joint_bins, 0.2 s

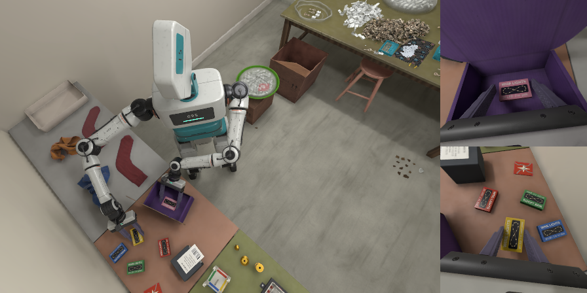R joints 75 67 -95 83 -95 43 3, 579 -428 55, 45 11 -89, 25 -97 0, 53. L joints 61 -13 -103 80 -163 66 80, 432 -245 32, 60 -40 -70, -55 -83 0, 99. Torso joints 376. Base. Camera 739 90 1280, -43 1 -90, 17 98 -7

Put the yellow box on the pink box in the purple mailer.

128 146 133 132 148 136 100 97 140 135 141 149 140 140 121 197 128 128 128 128
